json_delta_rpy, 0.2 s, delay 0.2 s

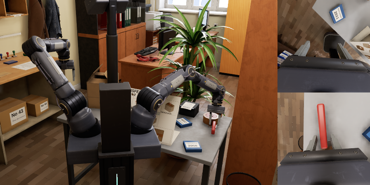R 270 -692 43, -31 15 -94, 45 90 0, 42. L 443 267 332, 0 0 -100, 0 -100 0, 88. Base. Camera -1304 78 932, 92 -15 -37, -15 -99 2

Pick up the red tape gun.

{"right": {"position": {"x": -0.1, "y": 0.9, "z": -5.0}}}
